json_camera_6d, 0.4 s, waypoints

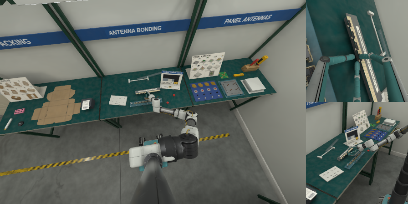R -75 -106 1291, -37 -38 85, 62 -78 -8, 15, tips 0 -14 199, 12 7 199, -12 7 199. Base. Camera 1161, 0 -41 -91
{"arm": {"position": [-0.075, -0.106, 1.291], "rotation": [-0.695, -0.491, -0.525, 0.616, -0.783, -0.082], "gripper": 0.015, "thumb": [0.000, -0.014, 0.199], "index": [0.012, 0.007, 0.199], "middle": [-0.012, 0.007, 0.199]}, "base": [0.000, 0.000, 0.000]}

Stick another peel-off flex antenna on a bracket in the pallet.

{"arm": {"position": [-0.077, -0.107, 1.292], "rotation": [-0.703, -0.502, -0.504, 0.611, -0.788, -0.068], "gripper": 0.015, "thumb": [0.000, -0.014, 0.199], "index": [0.011, 0.007, 0.200], "middle": [-0.012, 0.007, 0.199]}, "base": [0.000, 0.000, 0.000]}
